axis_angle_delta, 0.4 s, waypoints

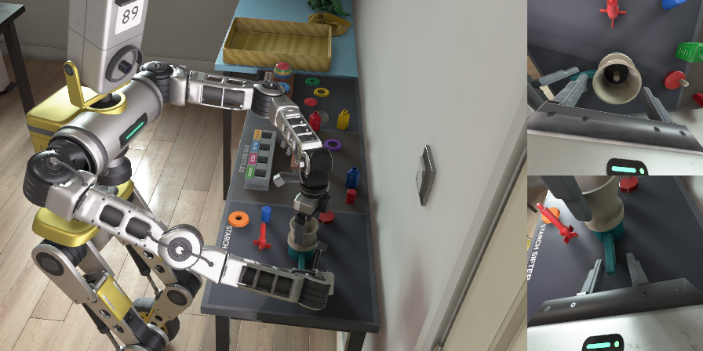R 551 5 31, -25 75 -61, 95 31 0, 40. L 525 94 102, 0 0 -100, 15 99 0, 94. Base. Camera 706 -866 1022, -24 75 -62, 94 34 5

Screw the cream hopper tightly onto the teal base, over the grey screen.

right position: 1.0 -2.4 4.0; rotation: -0.33 -0.10 -0.94 5.6
left position: 0.0 1.0 3.7; rotation: 0.01 0.00 1.00 7.9; gripper: 6.8
base: 0.0 0.0 0.0
